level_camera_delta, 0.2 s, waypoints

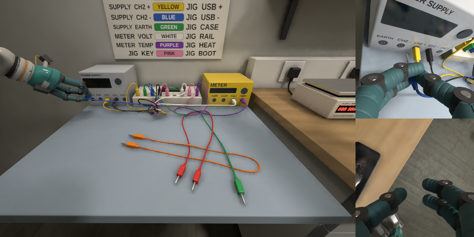R 523 33 53, 34 94 0, 56 -20 -80, 19, tips 0 -19 146, 12 18 147, -12 17 147. L -325 183 470, 44 64 63, 88 -45 -15, 0, tips 0 7 144, 12 3 142, -12 -12 147. Base. Head 24 31. Camera 263, 0 52 86, 100 0 0

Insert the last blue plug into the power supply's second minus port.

R500500500500500500501t500500500i500500499m500500500 L498510503508503499500t500490496i500502499m500519491 B500500500 E499501
